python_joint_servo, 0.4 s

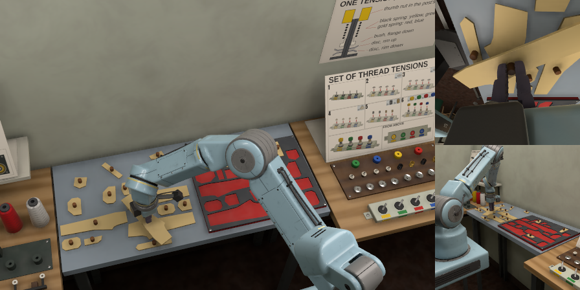R joints -20 54 34 88 -52 57 -50, 508 373 60, 1 0 -100, 98 20 1, 10. Torso joints 541. Base. Camera -252 468 1343, 59 -23 -78, -30 -95 5
arm.servo_j([-0.343, 0.951, 0.588, 1.536, -0.914, 0.989, -0.866])
arm.gripper.move(0.010)
torso.move(0.541)
base.move(0.000, 0.000, 0.000)

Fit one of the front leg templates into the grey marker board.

arm.servo_j([-0.230, 0.854, 0.437, 1.677, -0.728, 0.845, -0.292])
arm.gripper.move(0.000)
